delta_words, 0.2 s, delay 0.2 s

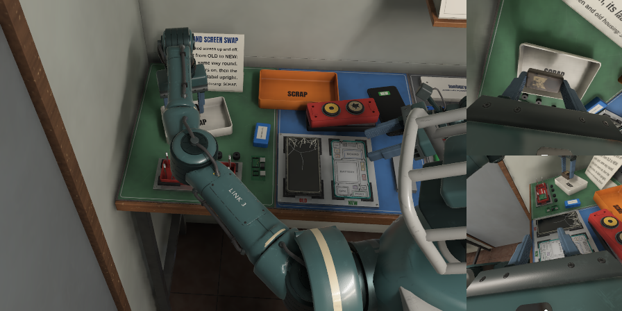R 290 862 733, -86 51 5, 6 1 100, 52. L -120 951 920, 0 100 1, 98 0 22, 67. Base. Camera 1010, 0 77 63, 100 0 0

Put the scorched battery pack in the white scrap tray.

L left 2 down 13 away 1 close 10
